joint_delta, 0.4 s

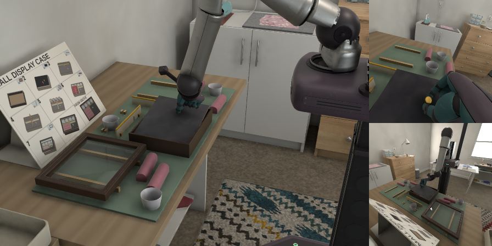R joints -18 64 -5 101 103 -44 13, 538 -47 884, 41 -13 -90, -15 -99 8, 1, tips 16 36 124, 16 58 125, 6 45 63, -10 43 56, -22 42 51. Torso joints 819. Base. Camera 55 1248 1599, 30 -82 -49, -94 -34 0

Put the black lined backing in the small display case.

R520532514468518506477499t502512496i501490496m500500500r500500500l501500501 B500500500
